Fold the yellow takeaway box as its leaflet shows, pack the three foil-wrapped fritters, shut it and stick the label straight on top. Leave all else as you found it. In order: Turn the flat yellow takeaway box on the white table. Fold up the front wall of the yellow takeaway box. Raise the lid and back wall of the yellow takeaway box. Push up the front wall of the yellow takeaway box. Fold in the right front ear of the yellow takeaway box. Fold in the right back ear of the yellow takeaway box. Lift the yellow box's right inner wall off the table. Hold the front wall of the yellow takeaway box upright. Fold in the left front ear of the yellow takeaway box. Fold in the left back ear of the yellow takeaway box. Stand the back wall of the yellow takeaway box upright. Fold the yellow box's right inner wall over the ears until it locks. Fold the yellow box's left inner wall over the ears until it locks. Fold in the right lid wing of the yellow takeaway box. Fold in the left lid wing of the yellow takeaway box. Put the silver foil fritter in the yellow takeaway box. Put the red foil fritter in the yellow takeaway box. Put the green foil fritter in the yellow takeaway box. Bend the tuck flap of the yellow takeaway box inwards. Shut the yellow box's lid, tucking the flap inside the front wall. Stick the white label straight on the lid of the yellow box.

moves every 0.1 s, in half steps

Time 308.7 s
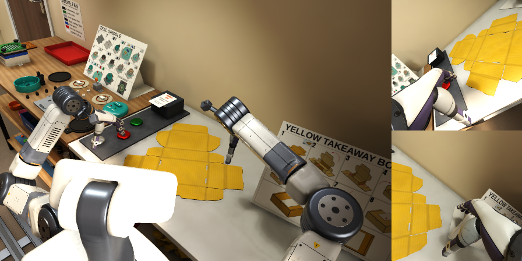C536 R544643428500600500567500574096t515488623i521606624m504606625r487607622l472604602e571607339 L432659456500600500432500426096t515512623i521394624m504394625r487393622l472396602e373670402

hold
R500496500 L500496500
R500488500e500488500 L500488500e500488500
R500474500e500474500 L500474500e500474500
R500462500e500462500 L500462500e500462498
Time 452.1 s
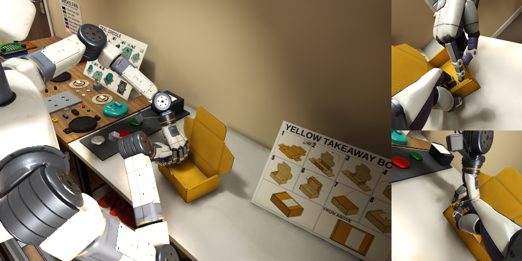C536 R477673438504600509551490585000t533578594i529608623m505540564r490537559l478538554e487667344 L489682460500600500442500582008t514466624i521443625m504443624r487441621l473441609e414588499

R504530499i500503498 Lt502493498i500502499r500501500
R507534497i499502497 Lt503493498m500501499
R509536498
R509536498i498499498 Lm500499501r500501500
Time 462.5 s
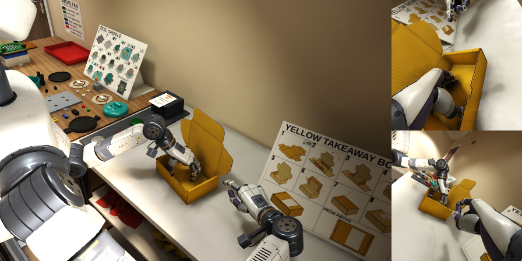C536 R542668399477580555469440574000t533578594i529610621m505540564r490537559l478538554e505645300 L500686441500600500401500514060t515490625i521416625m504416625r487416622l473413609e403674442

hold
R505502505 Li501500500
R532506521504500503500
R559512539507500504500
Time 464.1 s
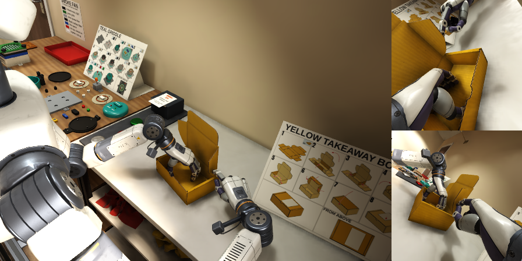C536 R531672414483574565481433572000t533578594i528609621m505540564r490537559l478538554e499653304 L500686441501600500401501515060t515491624i521416625m504416625r487416622l473413609e403674442

R459500528498538500500i503502499
R466500534498538500500e485496466
R477500542500536500500i502502500e500488482
R490498547500532498500e515486499 Lt501500500
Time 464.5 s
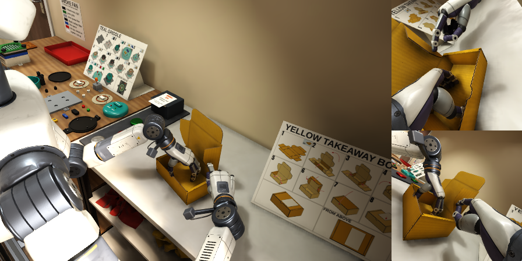C536 R525672421499575567500433575000t533578594i529610622m505540564r490537559l478538554e495653297 L500686441500600500401500515060t515491624i521416625m504416625r487416622l473413609e403673442

R510498549500520498500e522494521 Lm500497501
R526498544i501502499e519502537
R525500528i500503499e510504529 Li499500500
R512500511500500500500e503502513
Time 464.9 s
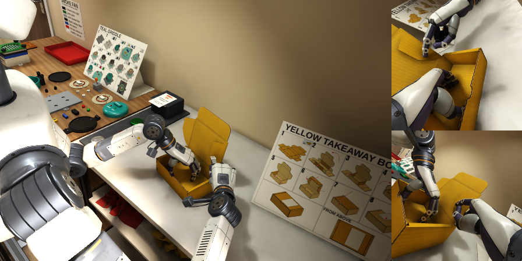C536 R529671428504575567504433574000t533578594i531610622m505540564r490537559l478538554e499653302 L500686441501600500401501515060t515491624i521416625m504415625r487416622l473413609e403673442

Re502500500
R501502496i498504498
R487502475500492500500
R478502450500484502500i497503499
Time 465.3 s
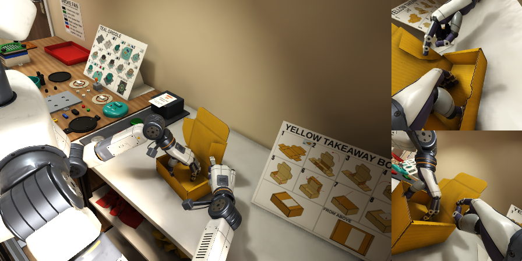C536 R527671425502574567501433574000t533578594i530614620m505540564r490537559l478538554e498653300 L500686441501600500401501515060t515490624i521416625m504415625r487416622l473413609e403674442

R493502445498472502500i497500500
R518502455498466500500
R536504463500460500500
R539502461500462502500i500497501
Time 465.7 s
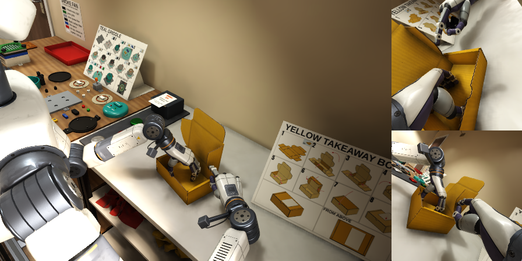C536 R529672415486575565483433573000t533578594i528613620m505540564r490537559l478538554e497653299 L500686441501600500401501514060t515490624i521416625m504415625r487416622l473413609e403674442

R531490449496470501500i501497501 Lt500501500m500498501
R517480438488484498500
R505470427481496494500e514444433
R497466428479504494500 Lt500501501
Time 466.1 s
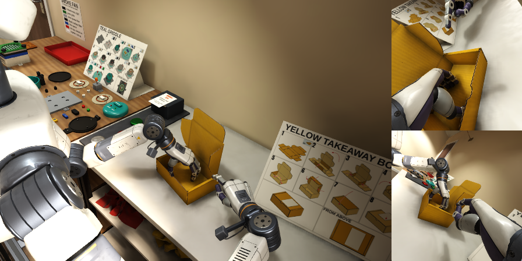C536 R532667401482581556475441577000t533578594i529610621m505540564r490537559l478538554e501647295 L500686441501600500401501514060t515491624i521416625m504416625r487416622l473413609e403674442

R496476452486506497500
hold
hold
hold
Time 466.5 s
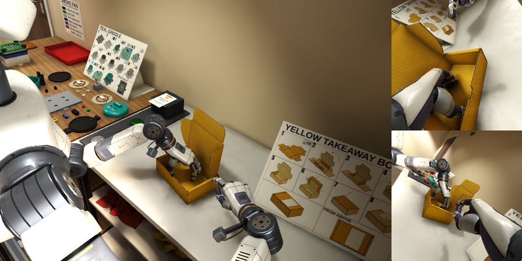C536 R531665397484583554476444579000t533578594i529610621m505540564r490537559l478538554e501641288 L500686441500600500401500514060t515490625i521416625m504416625r487416622l473413609e403673442

L498514500t500499500i500502500m500500501
Lt500494499i500504500m500502500
Rt500499502 Lt500489499i500507500m500503500
Rt499486515i498499501m500498512r500499502l500499501 Lt501488499
Rt494462528i495497502m500510540r500499527l502494512 Lt501487499m500504500
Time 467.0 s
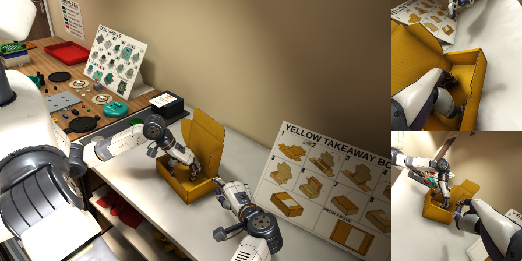C536 R531665397484583554476444579000t533575598i528610621m505539566r490537559l478537555e501641288 L500686441500600500401500514054t515487624i521421625m504416625r487416622l473413609e403674442

Rt489424528i494498502m499541557r497527558l500506540 Lt501490499
Rt487433516i495496502m499565546r497560558l496540552
Rt488453502m499555521r497569534l492572533
Rt491475495l495558509
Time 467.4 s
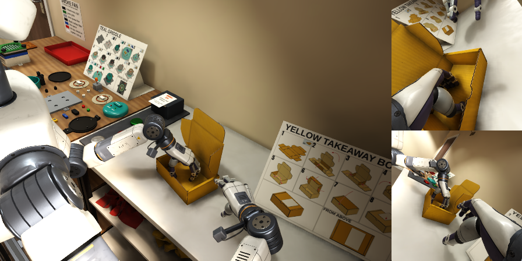C536 R531665397484583554476444579084t520501626i522606624m504596626r487587624l476572610e501641288 L500686441501600500401501514046t515480624i520422625m504418625r487416622l473413609e403674442

Rm500511499r500517499l497526496
Rt498492498r500506498l500508496
Lt500499500i501500500m500501500
R500500500498500500500t500503501i500497501m500497500r500500499l499500500 L498512502t500504501i500498500m501500500
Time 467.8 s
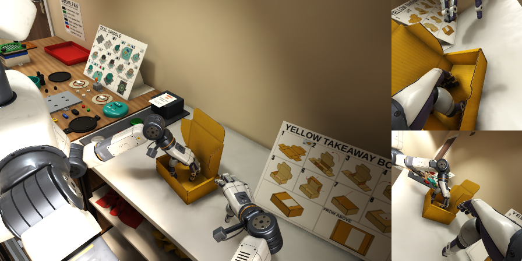C536 R531665397484583554476444579096t515488623i521605624m504606625r487606622l472602604e501641288 L500686441501600500401501514044t516479623i521422625m504418625r487416622l473413609e403674442

R483492505492506498500t500516501i500484501m500487500r500488500l500491504 L498486502t500506501i500497500m500499500
R455482509484514497500t500513501l500492504 L498452502t499507501i500496500
R436476513480518496500t500512500i500488500m500488500r500488500l500493503 L500418502t499505500i500499500m500502500r500504500l500502500
R428472512480520496500t500504500i499500500m500497500r500492500l500494502 L500404502t500507500i500496500m500498500r500499500l500501500
